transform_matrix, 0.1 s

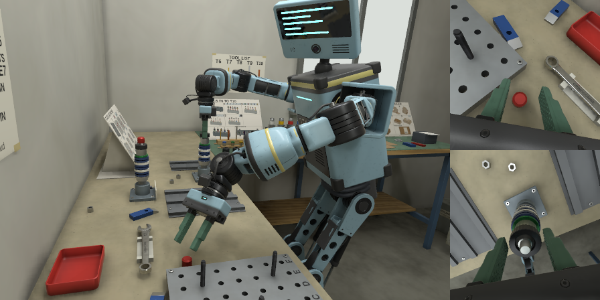R 546 -27 201, 0 1 -100, -7 -100 -1, 50. L 617 574 65, 49 51 -70, 72 -70 0, 42. Base. Camera 619 1209 463, -13 -96 -26, -99 12 4
right matrix: 0.997 -0.074 0.002 0.546 -0.074 -0.997 0.011 -0.027 0.001 -0.011 -1.000 0.201; gripper: 0.050
left matrix: 0.493 0.718 0.491 0.617 0.504 -0.696 0.512 0.574 0.710 -0.005 -0.705 0.065; gripper: 0.042
base: 0.000 0.000 0.000

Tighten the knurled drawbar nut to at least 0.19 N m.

right matrix: 0.975 0.221 0.003 0.546 0.221 -0.975 0.004 -0.027 0.004 -0.003 -1.000 0.200; gripper: 0.036
left matrix: 0.493 0.718 0.491 0.617 0.504 -0.696 0.512 0.574 0.709 -0.005 -0.705 0.064
